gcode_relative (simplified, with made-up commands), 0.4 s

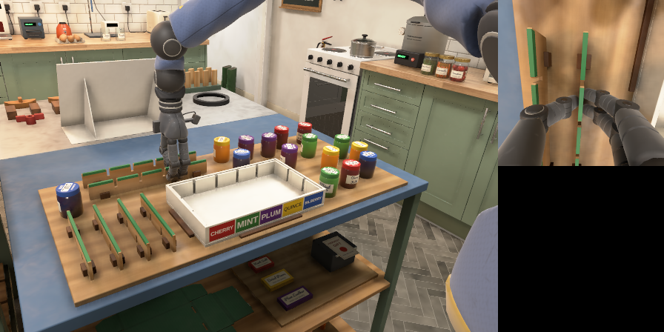R 586 -793 42, 1 0 -100, -52 85 0, 3, tips 0 -14 177, 15 12 179, -15 12 179. Base. Camera 424 172 525, -5 -90 -43, -100 3 5

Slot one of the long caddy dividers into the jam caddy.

G91 G1 X0.3 Y0.2 Z4.3 A0.0 B0.0 C0.0 S0.5
M100 (thumb) 0.0 26.2 -15.4
M100 (index) 0.0 -23.3 -12.4
M100 (middle) 0.0 -23.4 -12.7
